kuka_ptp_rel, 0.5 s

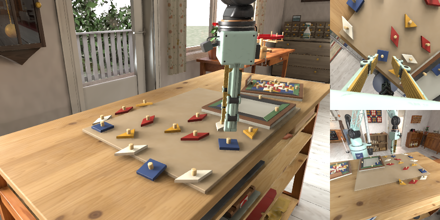R joints -50 32 116 -2 32 15, 466 504 922, 1 -2 -100, 60 -80 2, 56. Torso joints 84. Camera 152 1123 1198, 63 -70 -35, -75 -67 -2

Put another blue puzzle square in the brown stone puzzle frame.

PTP_REL {A1 -0.71, A2 1.10, A3 0.02, A4 -0.23, A5 -1.16, A6 2.43}
